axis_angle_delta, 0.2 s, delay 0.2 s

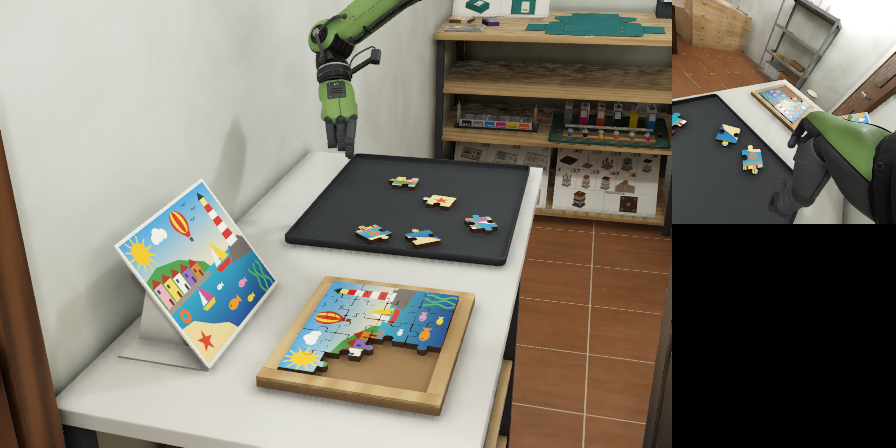R 198 -652 142, 0 9 -100, 81 58 5, 30, tips 16 16 108, 16 79 108, 7 43 74, -10 40 66. Base. Camera 1339 156 623, -74 -55 -40, -58 81 -3

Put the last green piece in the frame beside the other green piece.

position: 0.0 0.0 0.1; gripper: 3.1; thumb: 0.0 0.1 0.0; index: 0.0 0.0 0.0; middle: 0.0 0.0 0.0; ring: 0.1 0.1 -0.1
base: 0.0 0.0 -12.4
